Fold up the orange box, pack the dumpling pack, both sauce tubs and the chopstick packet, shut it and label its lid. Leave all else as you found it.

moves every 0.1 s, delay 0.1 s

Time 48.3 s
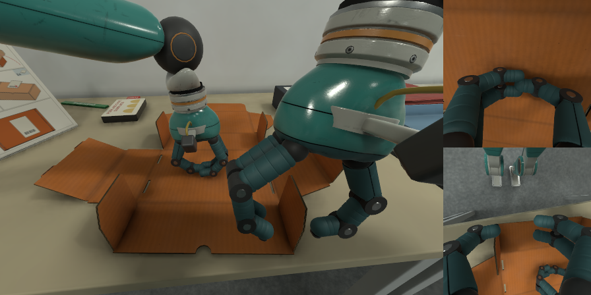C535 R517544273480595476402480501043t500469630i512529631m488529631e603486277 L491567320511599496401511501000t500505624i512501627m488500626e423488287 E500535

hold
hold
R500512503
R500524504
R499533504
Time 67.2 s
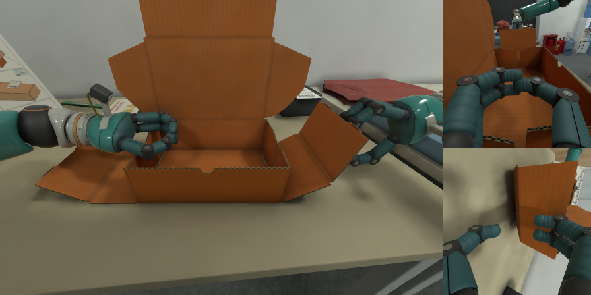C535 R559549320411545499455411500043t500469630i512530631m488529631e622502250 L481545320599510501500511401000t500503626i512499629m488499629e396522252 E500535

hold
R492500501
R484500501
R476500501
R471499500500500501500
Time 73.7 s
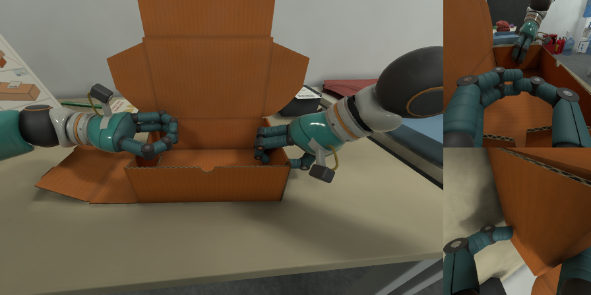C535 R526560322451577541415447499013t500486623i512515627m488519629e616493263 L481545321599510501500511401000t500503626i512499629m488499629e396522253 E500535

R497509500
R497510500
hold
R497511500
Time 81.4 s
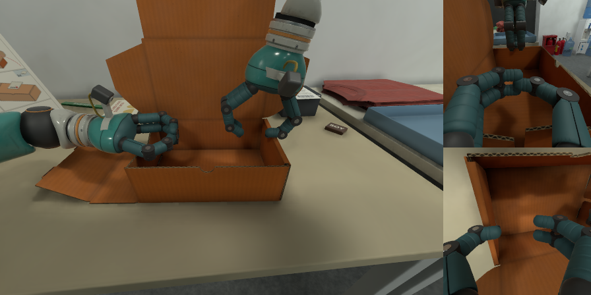C535 R516544321479598501402479499041t500470627i512529630m488529631e592475285 L481545321600510501500510401000t500503626i512499629m488499629e397522253 E500535

Rt500497507
Rt500497507
R498512500t500497507 L498506500t500496497i500504497m500504497
R497505500t500497507 L498499500499501497500t500507501i500492500m500492500
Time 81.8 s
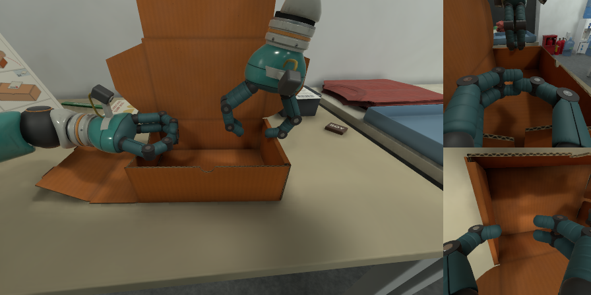C535 R516544321480598501402480499042t500470629i512529630m488529631e592475285 L481545321600510501500510401000t500503626i512499629m488499629e397522253 E500535

R495498500498503504500t500497506e503498499 L494491499502503500500t500519504i500480502m500480502
R493494499497510503500 L487482498507508505500t500520503i500475502m500475502
R490494498494520501500 L478476496514513511500t500522504i500481502
R487499497491530499500t500501497 L471477494519519518500i500486501m500486501
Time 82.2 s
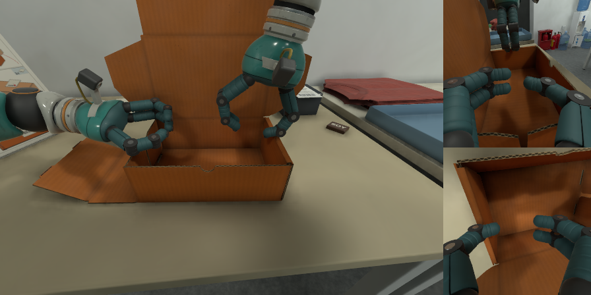C535 R514541320478598499403478510045t500467635i512529630m488529631e591473285 L477539319598516493491517402023t500520629i512480630m488481630e394518253 E500535

R487508497489535497500t500502495 L466484494522522522500i500493500m500493500
R488514498489535496500t500502495 L464490495523523523500e487458517
R489519498491529497500 L464496496523523523500e490461514
R492525498494519498500 L465500497523523523500t500500499
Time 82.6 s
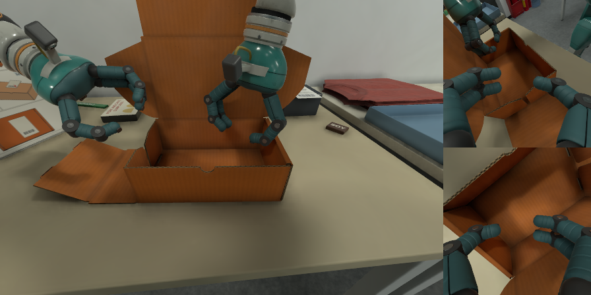C535 R509544319481598495419488558043t500469630i512529630m488529631e585475287 L462533317582552476452538421043t500531631i512471631m488471631e387501261 E500535

R496532499497511499500 L465504498524523524500
R499538499e494518499 L464509498524523524500
R500538499 L463514500523522523500
R500533499500500500500 L463522503523522523500
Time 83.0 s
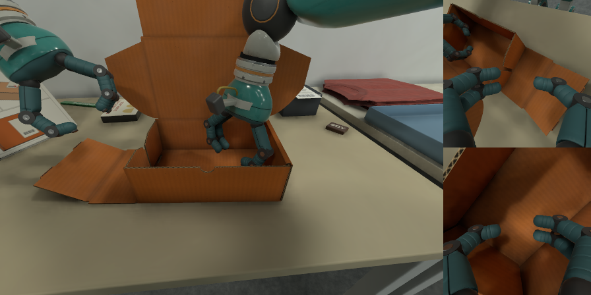C535 R507558319482598493429491569042t500469630i512529630m488529631e580481288 L445535316549584478417537458043t500531630i512471631m488471631e383488263 E500535

R500525499 L464530504522521522500
R500516500 L469536505519518519500
R500510500 L477539504513513513500
L486539503507507508500
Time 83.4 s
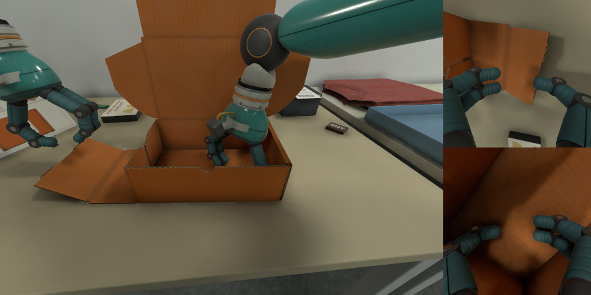C535 R507565319482598493429492570042t500469628i512529630m488530631e578487287 L430548319517598496402517494043t500531630i512471631m488471631e379485260 E500535

L494534502503503504500
Rt500500503 L499527501
Rt500500504 L500518501
L500509501
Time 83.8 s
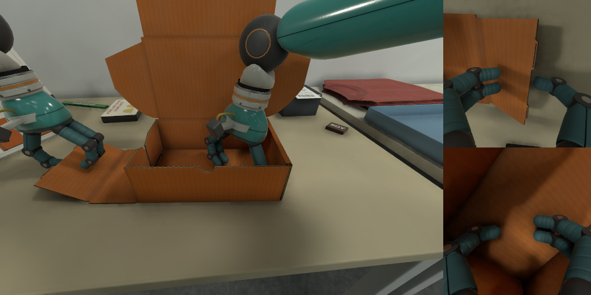C535 R507566319482598493429492570043t500469627i512529630m488530630e578487287 L427562319512599500401512499043t500531630i512471631m488471631e379490258 E500535

Rt500500505
hold
Rm500499501
Rt500499505 L502500501t500494500i500505500m500505500
L506500502e502497503
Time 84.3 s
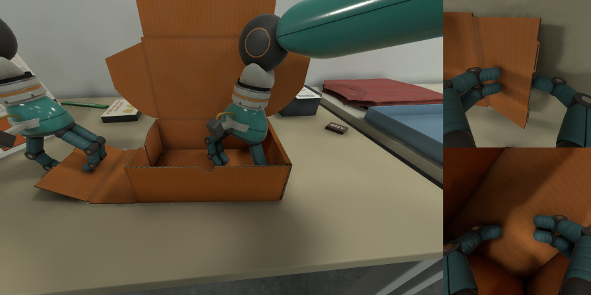C535 R507565319483598493429493570042t500470628i512529630m488530631e578487287 L427563319512599500401512499043t500531630i512471631m488471631e380491258 E500535

Rt500499505 L511498503i500505500m500505500
Rt500499505 L514494503t500497500i500505500m500505500
R500510500 L516492501i500505500m500505500
L516488501t500498500i500505500m500505500
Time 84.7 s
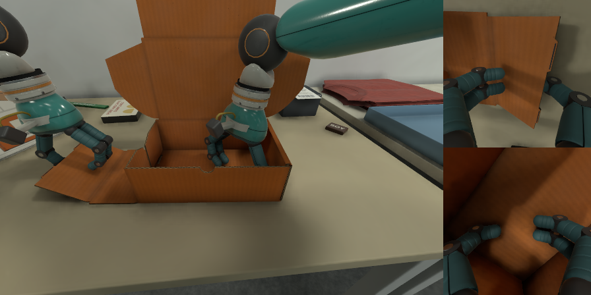C535 R507565319483598493429493570042t500470629i512529630m488529631e578487287 L432561320512599500401512499031t500525630i512477631m488477631e381491260 E500535

L514488502t500497499i500505500m500505500
Rm500500499 L512490501t500501499i500505500m500505500
Rt500498505 L510492501500501500500i500505500m500505500
L506496501i500505500m500505500
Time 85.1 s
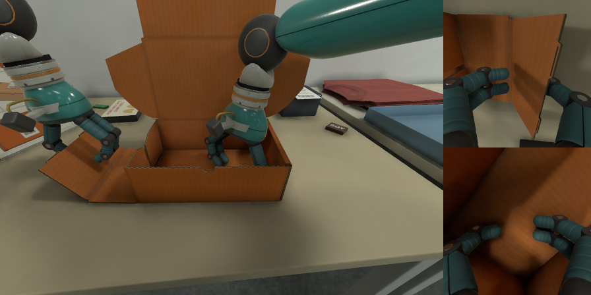C535 R507565319483598493429493570042t500470629i512529630m488529631e578487287 L438556320512599500401512499024t500524629i512483631m488483631e383490263 E500535

L503499501t500501500i500505500m500505500
Li500505500m500505500
L501499502500500501500i500505500m500505500
L502499502i500505500m500505500
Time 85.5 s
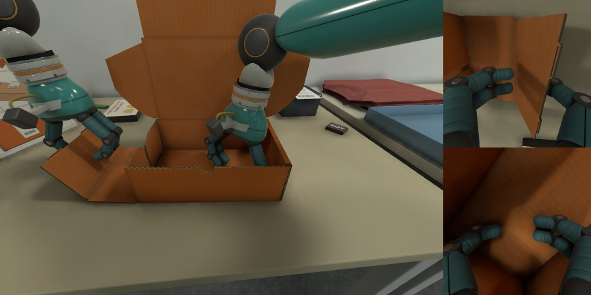C535 R507565319483598493429493570042t500470629i512529630m488529630e578487287 L439555320511599500401511500021t500526630i512488631m488488631e384490264 E500535

Rt500498505 L502500501i500505500m500505500
L501500501i500505500m500505500
L501500501500500501500t500494500i500500499m500500499
L502499501t500491498i500501498m500501498
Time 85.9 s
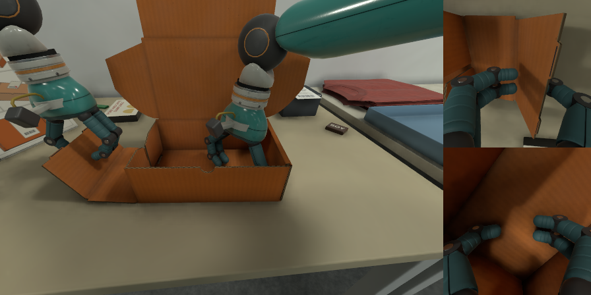C535 R507565319483598493429493570042t500470629i512529630m488529630e578486287 L440555320511599500401511500016t500526630i512494631m488494631e384490264 E500535

Lt500488496i500503497m500503497
Rt500497505 L502500501500500501500t500488495i500506497m500506497
L502500501t500492496
Lt500493498i500506498m500506498
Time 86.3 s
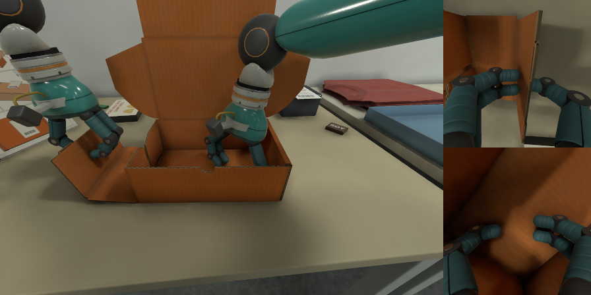C535 R507565319483598493429493570042t500470629i512529630m488529630e578486287 L441554320509600501400509500001t500515626i512497628m488497628e385490265 E500535

L501500501t500494499i500506499m500505499
Lt500493498m500506498
Li500507498m500506498
Lt500492497i500508497m500507497
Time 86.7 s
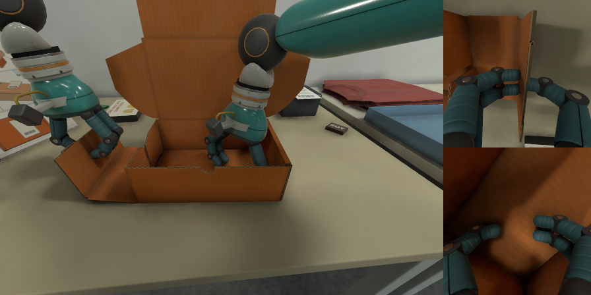C535 R507565319483598493429493570042t500470629i512529630m488529630e577486287 L441554320509600500400509500000t500514628i512498629m488498629e385490265 E500535

Lt500491496i500508496
L501500501500500501500m500507496
L503497501
L506493501499500502500
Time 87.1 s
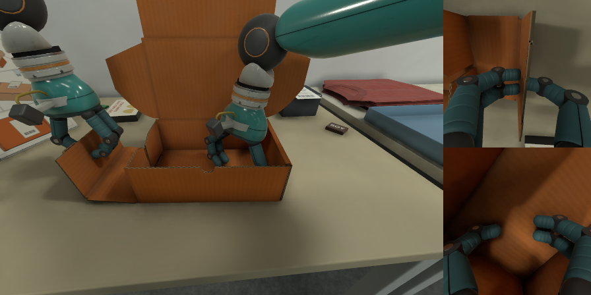C535 R507565319483598493429493570042t500470629i512529630m488529630e577486287 L441554320508600501400508500000t500513628i512498630m488498630e385490265 E500535

L509490501499500504500
L512487501500500505500
L514484501500500505500
L517483501500500505500
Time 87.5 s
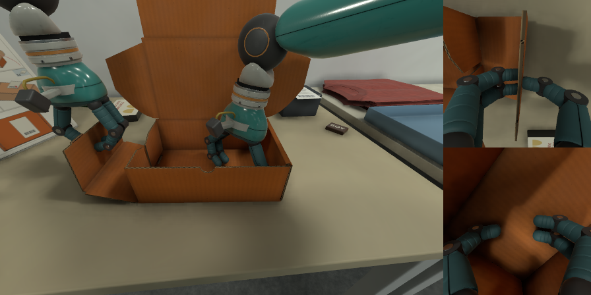C535 R507565319483598493429493570042t500469629i512529630m488529630e578486287 L445549320503600500400503499000t500514629i512498630m488498630e388488268 E500535

Rt500497505 L520483501500501506500
L522484501500501506500
L524485501500500505500
L526488501499500504500
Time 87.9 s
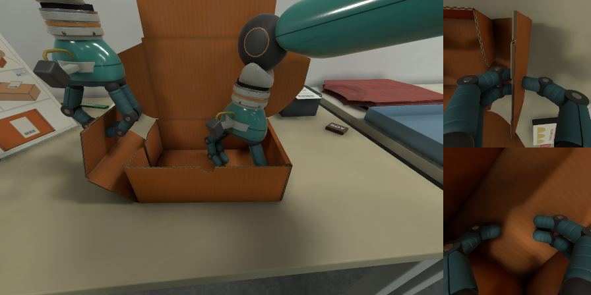C535 R507565319483598493429493570042t500469630i512529630m488529630e578486287 L453541320494600501400494499000t500514629i512498631m488498631e395485275 E500535

L528492501499500504500
Rt500498505 L527494500500500504500i500509493m500509494
L523496500500501503500
L516499500499501502500
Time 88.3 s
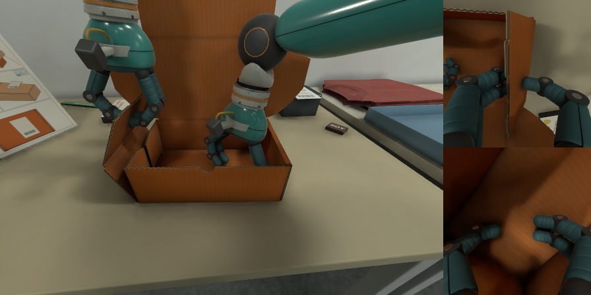C535 R507565319483598493429493570042t500469630i512529630m488529630e577486287 L463537320487599501401487499000t500514628i512497631m488497631e405484282 E500535

hold
L502502500
hold
hold
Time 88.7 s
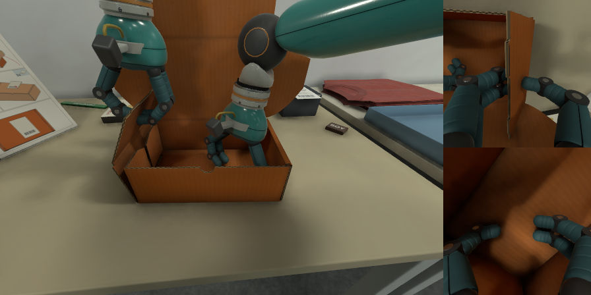C535 R507565319483598493429493570042t500470630i512529630m488529630e577486287 L466536320485599500401485499000t500514628i512497631m488497631e410483284 E500535

L500502500t500492496m500509494
L498502500t500496498i500504497m500504497
Rt500498504 L497501501t500501500i500499500m500499500
L496501501t500502500i500498500m500498500
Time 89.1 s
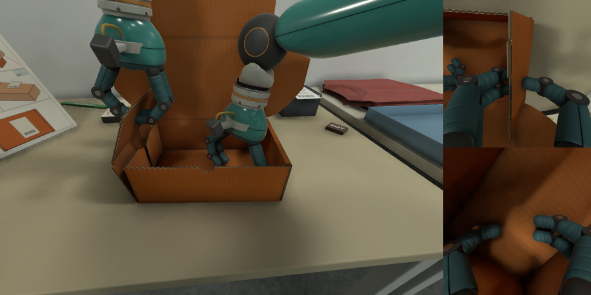C535 R507565319483598493429493570042t500470630i512529630m488529630e577486287 L465536320485599500401485499000t500515628i512497631m488497631e409483284 E500535

L495501501500500500500t500503500i500497500m500497500
L495499501t500504500i500496500m500496500
L493495502t500509501i500486500m500485500e494492500
L491491502t500518500i500479499m500482499e492486499
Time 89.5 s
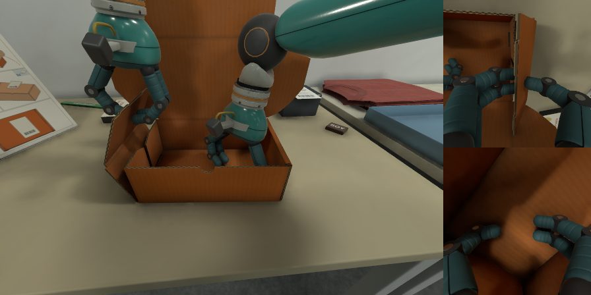C535 R507565319483598493429493570042t500470629i512529630m488529630e577486287 L464535320485599500401485500008t500519629i512494631m488494631e408483283 E500535

L489486501t500523504i500482499m500479499e489481498
L485482501500500497500t500521504i500485500m500485500e483482494
Rt500498504 L479484501500500489500t500506503i500492500m500491500
L472486501499500480500t500497501
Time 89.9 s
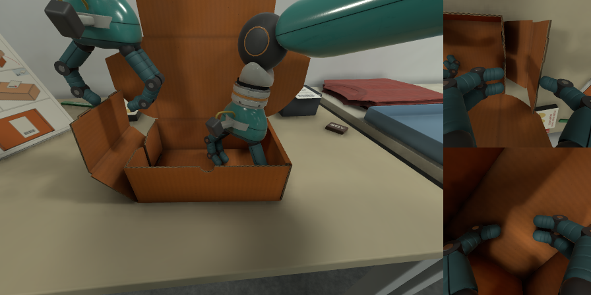C535 R507565319483598493429493570042t500470629i512529630m488529630e577486287 L458528320489599501401489500052t500542633i512474631m488473631e402475282 E500535

L465491500499500472500t500491497e448508457
L462495500500500465500t500491497e447513447
L461503500500500462500t500493497
L462512501500500461500
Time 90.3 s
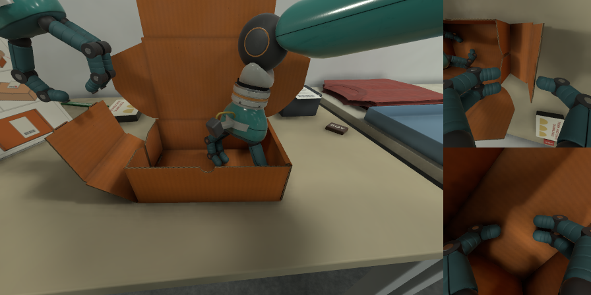C535 R507565319483598493429493570042t500469629i512529630m488529630e578486287 L444525320533594500406533500046t500534631i512471631m488471631e381478265 E500535

L466523502500500463500
L472533502500500465500
L483540502500499470500
L494541501501499477500
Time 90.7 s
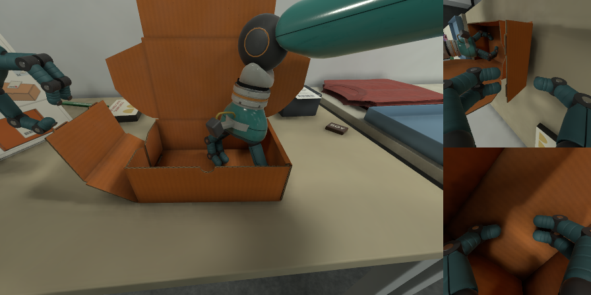C535 R507565319483598493429493570042t500469629i512529630m488529630e578486287 L432535320577564500436577499043t500531630i512471631m488471631e372491247 E500535

L502536501501500484500
L506528501500501491500
L505517501500501496500
L503506501500500499500
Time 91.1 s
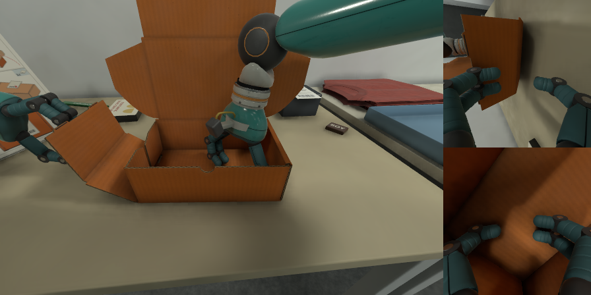C535 R507565319483598493429493570042t500469629i512529630m488529630e578486287 L433548320589546500454589500043t500531630i512471631m488471631e379506246 E500535

hold
hold
L507501501
L515501501
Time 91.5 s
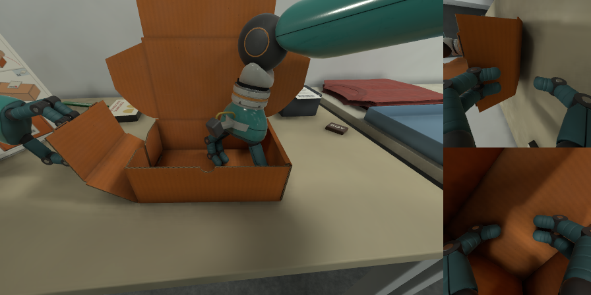C535 R507565319483598493429493570042t500469629i512529630m488529630e578486287 L433549320589545501455589500043t500531630i512471631m488471631e379507246 E500535

L523501500500500499500e501502500
L528500500
L530499500
L531499500499499500500
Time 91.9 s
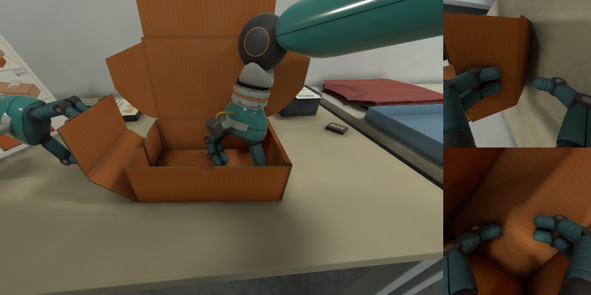C535 R507565319483598493429493570042t500469629i512529630m488529630e578486287 L444548319589545501455589500043t500531630i512471631m488471631e380508247 E500535

L529499500499499502500
L528498501500500505500
L527496501500500511500
L526496501499500516500
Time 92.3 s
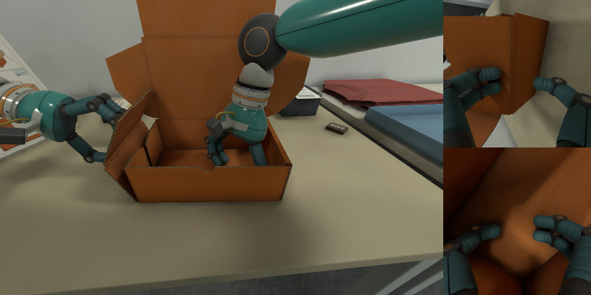C535 R507565319483598493429493570042t500469629i512529630m488529630e578486287 L456547319587550501450587500043t500531630i512470631m488471630e382509248 E500535

L523498500499500521500
L521500500499500524500e504471527
Rt500498503 L518503501499500526500
L515506501499500527500
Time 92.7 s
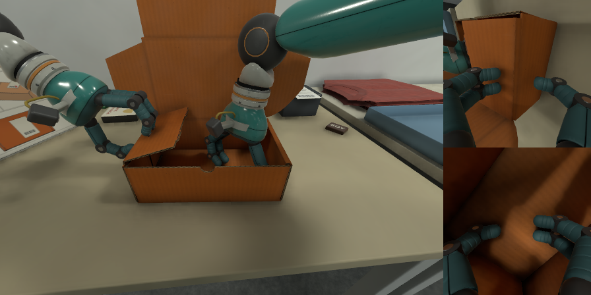C535 R507565319483598493429493570042t500469629i512529630m488529630e578486287 L466547319567575501425567499043t500531630i512471630m488471630e382500257 E500535

L511510501499500526500
L507512501500500526500m500499501
L503514501500500523500
Rt500498504 L502514501500500519500
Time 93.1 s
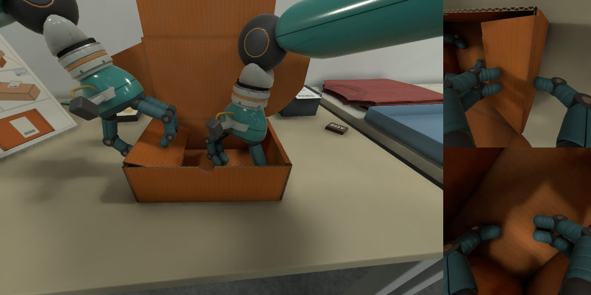C535 R507565319483598493429493570042t500469628i512529630m488529630e577487287 L469551319534594501406534499043t500531629i512471630m488470631e391492270 E500535

L500514501499500513500
Rt500498505 L499511501499500507500i500500501
L499507501500500503500m500501500
hold
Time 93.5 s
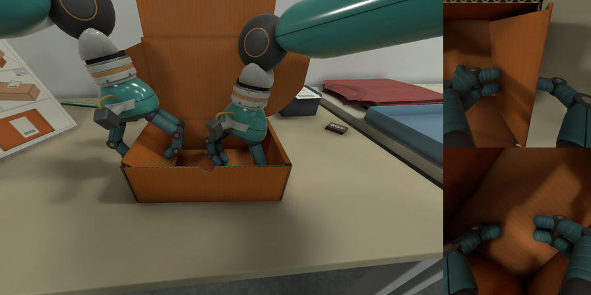C535 R507565319483598493429493570042t500469629i512529630m488529630e577486287 L468555319518598500402518499044t500531629i512470631m488470631e398491275 E500535

hold
hold
L499502501501499499500t500494498i500505498m500505498
L498503501503499497500t500488496i500510497m500509497
L497503502504499496500t500484494i500513495m500513495
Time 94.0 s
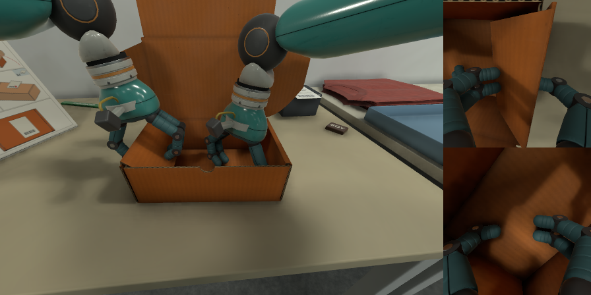C535 R507565319483598493429493570042t500470629i512529630m488529630e578486287 L468556319518598501402518498043t500530629i512470631m488471631e398491275 E500535

L498503502505499495500
L498502502507498494500t500488496i500509497m500509498
L500502502508498492500t500490497
L499503503510497490500t500490498i500507499m500507499
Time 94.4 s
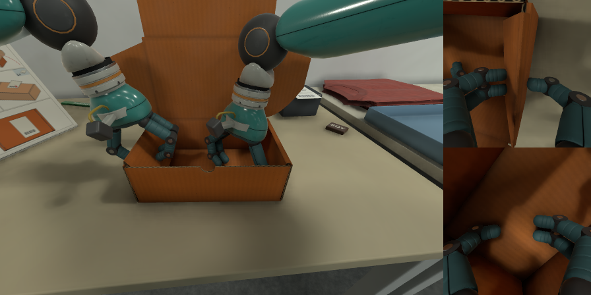C535 R507565319483598493429493570042t500469629i512529630m488529630e578486287 L467557320524597509403524498024t500521626i512480628m488480628e393492271 E500535

L499504504511496489500t500490498i500509498m500508498
L499504504510496489500i500510497m500510496
Rt500498505 L499504504509497490500m500511495
L500505504508497491500t500492500i500511496m500512494
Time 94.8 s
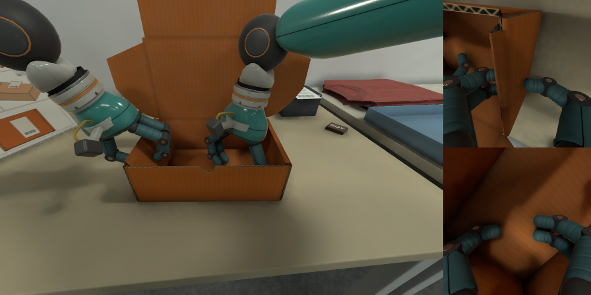C535 R507565319483598493429493570042t500470629i512529630m488529630e578487287 L466557321537590524408538498020t500517624i512480629m488479630e385495262 E500535

L500505504507496492500t500493501m500513493
L500504504506496492500
L500504505506496493500
L500505505505497494500t500496503i500511495m500514491
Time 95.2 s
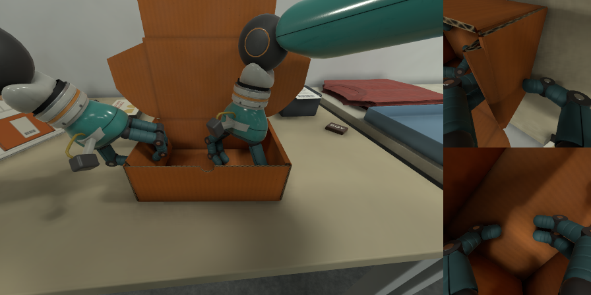C535 R507565319483598493429493570041t500470629i512529630m488529630e578487288 L465558321545582535413548499018t500515623i512480630m488479631e381498256 E500535

L501505504504497495500
L501504504502498496500
L501504504
Rt500496504
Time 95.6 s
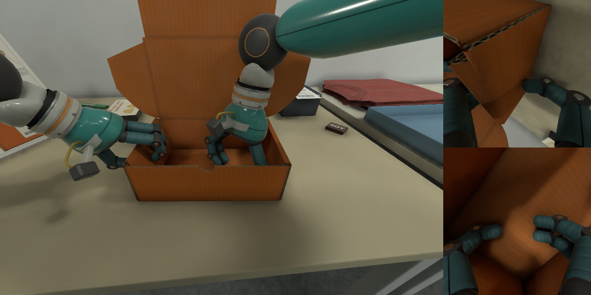C535 R507565319483598493428493570041t500470629i512529630m488529630e578486288 L465558321548577541415553499018t500515623i512481629m488479631e379500252 E500535

Lt500497504m500515490
L501505504
Rt500496505 L501506504
L501508504
L501509503t500498505m500516489
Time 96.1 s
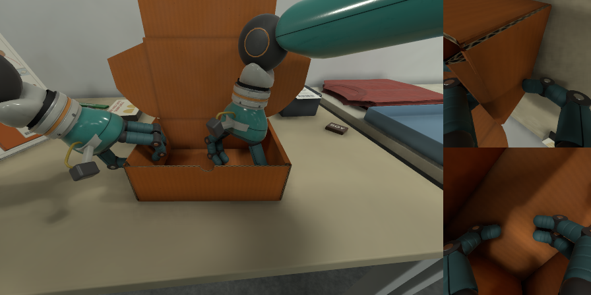C535 R507565320483598493428493570042t500470629i512529630m488529630e578487288 L465558322549577541416554500018t500515623i512481629m488479631e379500252 E500535

L501511503
L501511503
L501511503
L501511502
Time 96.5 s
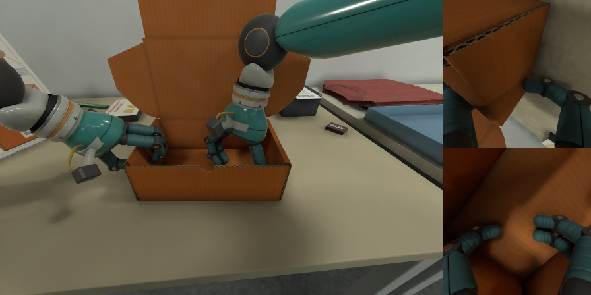C535 R507565320483598493428493570042t500470629i512529630m488529630e578487288 L465559322549577542416554500016t500515624i512484627m488481629e379501252 E500535

hold
Lt500497504i500505498m500513493
Rt500495505
hold
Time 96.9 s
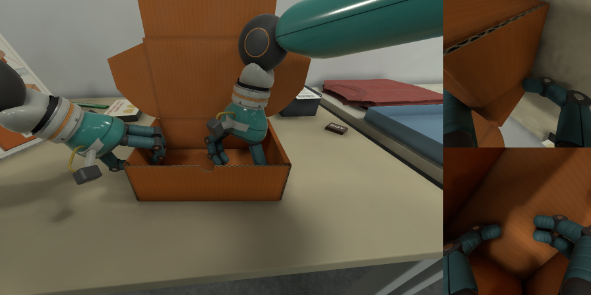C535 R507565320483598493428493570042t500470629i512529630m488529630e578487288 L465560322549577542416554500015t500515624i512486627m488481628e379501252 E500535

Lt500493499m500509498
hold
L502509502
L503509501
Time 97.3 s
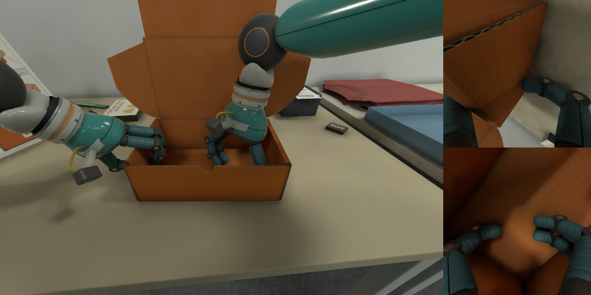C535 R507565319483598493428493570042t500470629i512529630m488529630e578486287 L465560322549577542416554499014t500514623i512485627m488481629e379501252 E500535

L503509501
L503510501t500496501m500510495
hold
L503510501m500510496
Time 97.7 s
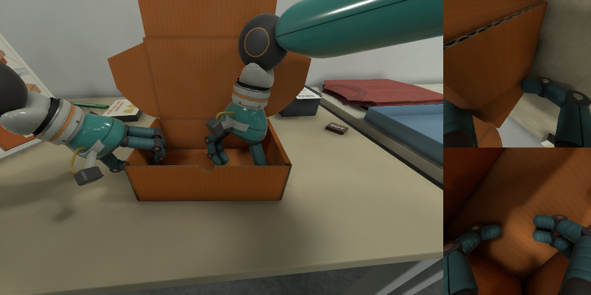C535 R507565320483598493428493569042t500469629i512529630m488529630e578486288 L465560322549577542416554499013t500513622i512485627m488481629e380501252 E500535

hold
hold
L503507500
L503504500
L503500501
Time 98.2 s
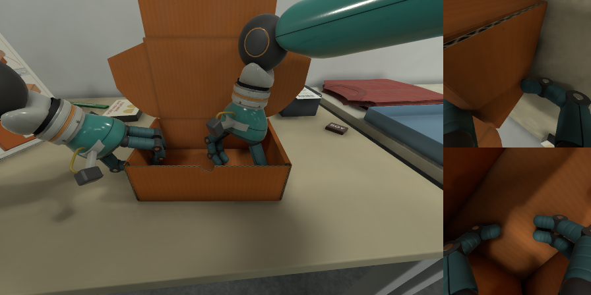C535 R507565320483598493428493569042t500469629i512529630m488529630e578487288 L465560322549577542416554499013t500513622i512485627m488481629e380501252 E500535

L503497501
L503495501
L503494501t500492498i500507497m500512495
Lt500490497i500508497
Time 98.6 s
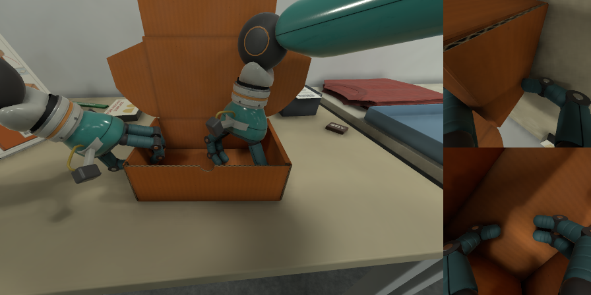C535 R507565319483598493428493570042t500469629i512529630m488529630e578486287 L465559322548577541416554499013t500514624i512486628m488482630e379501252 E500535

L502496502
Rt500497504
hold
hold
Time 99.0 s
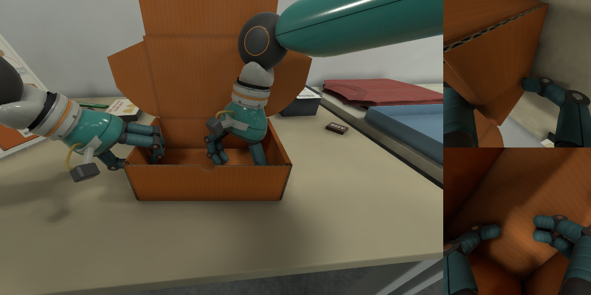C535 R507565319483598493429493570043t500469629i512529630m488529630e578486287 L465559322548577541416553499012t500514626i512487629m488482631e379500252 E500535

hold
L503499502t500489495m500512493
L503500502
Rt500498504 L503502502
L503504501
L503506501
